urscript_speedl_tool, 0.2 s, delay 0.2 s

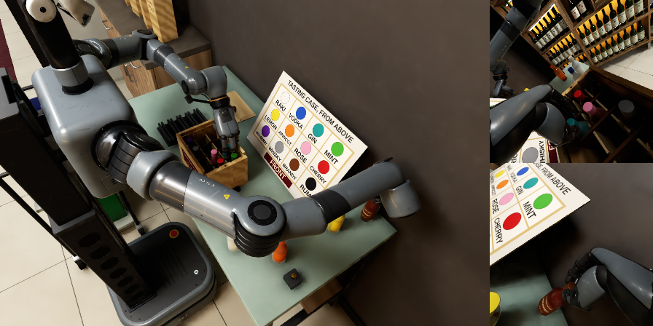R 388 780 522, 7 99 15, 39 -16 91, 11, tips 17 31 123, 24 57 124, 6 60 124, -13 40 60. L -69 773 715, 2 100 1, -41 0 91, 11, tips 17 -32 123, 24 -58 124, 6 -61 124, -14 -43 56. Base. Camera 911, 0 77 64, 100 1 0

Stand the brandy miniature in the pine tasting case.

speedl(in_tool([0.000, 0.000, 0.000, 0.00, 0.00, 0.00]), a=5) # right
rq_move(255) # right
set_thumb([0.000, 0.000, 0.000]) # right
set_index([0.000, 0.000, 0.000]) # right
set_middle([0.000, 0.000, 0.000]) # right
set_ring([0.000, 0.005, -0.003]) # right
speedl(in_tool([-0.005, 0.002, -0.005, 0.00, 0.00, 0.00]), a=5) # left
rq_move(220) # left
set_thumb([-0.003, 0.034, 0.006]) # left
set_index([0.000, -0.021, 0.003]) # left
set_middle([0.000, -0.023, 0.005]) # left
set_ring([0.000, 0.000, 0.000]) # left
set_base([0.000, 0.000, 0.00])
